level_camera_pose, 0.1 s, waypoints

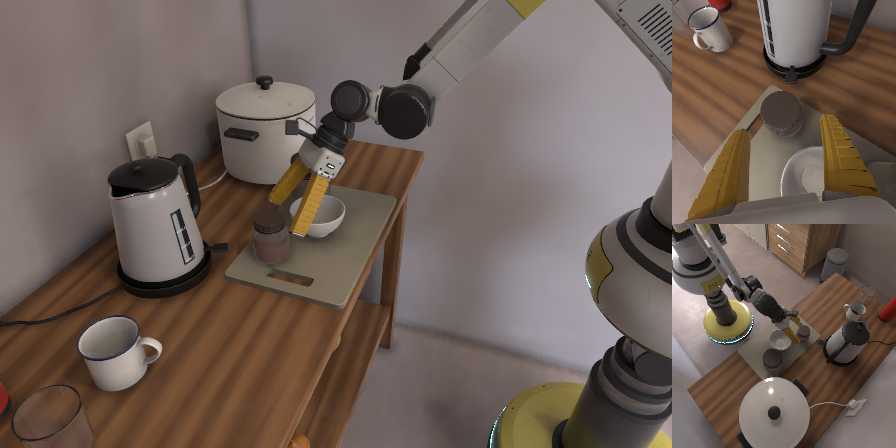R -99 549 804, -51 82 -24, -42 0 91, 100. Camera 644, 0 57 82, 100 -1 0
R475637451449582476458500591100

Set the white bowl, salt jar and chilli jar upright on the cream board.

R484617455449583476457500590109
